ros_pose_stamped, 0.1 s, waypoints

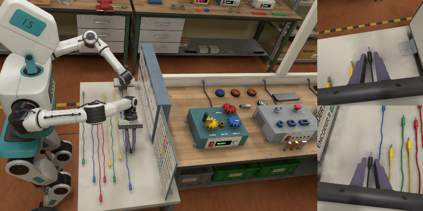R 531 -228 17, 0 -58 -82, -100 1 0, 22. L 534 280 17, 0 57 -82, 100 0 0, 22. Base. Camera 353 -1101 1204, 23 69 -68, 97 -19 13
right_pose: {position: {x: 0.5311, y: -0.2278, z: 0.0167}, orientation: {x: 0.672, y: -0.677, z: 0.213, w: 0.214}}
right_gripper: {position: 0.0220}
left_pose: {position: {x: 0.5336, y: 0.2797, z: 0.0167}, orientation: {x: -0.675, y: -0.675, z: -0.212, w: 0.212}}
left_gripper: {position: 0.0217}
base: {forward: 0.0000, left: 0.0000, turn_left: 0.000}

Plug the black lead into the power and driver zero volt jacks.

right_pose: {position: {x: 0.5312, y: -0.2280, z: 0.0158}, orientation: {x: 0.672, y: -0.676, z: 0.211, w: 0.215}}
right_gripper: {position: 0.0000}
left_pose: {position: {x: 0.5333, y: 0.2798, z: 0.0156}, orientation: {x: -0.675, y: -0.674, z: -0.212, w: 0.212}}
left_gripper: {position: 0.0000}
base: {forward: 0.0000, left: 0.0000, turn_left: -0.001}
